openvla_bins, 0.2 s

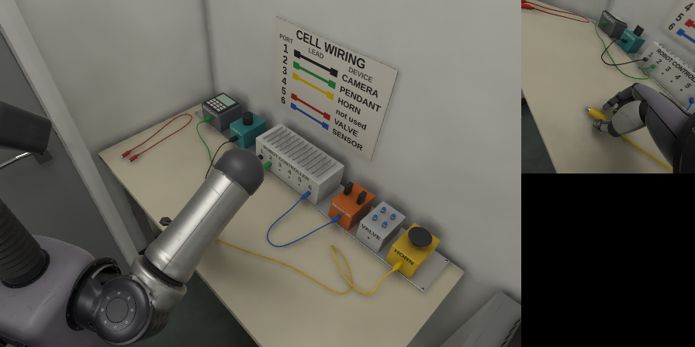R -183 163 1067, -30 54 78, 42 -66 62, 12, tips 12 22 104, 12 57 105, 6 36 62, -8 34 55. Base. Camera 905, -1 -69 -72

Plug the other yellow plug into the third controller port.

127 131 131 128 128 128 39 128 128 128 128 128 128 128 128 128 128 128 128 128 128 128
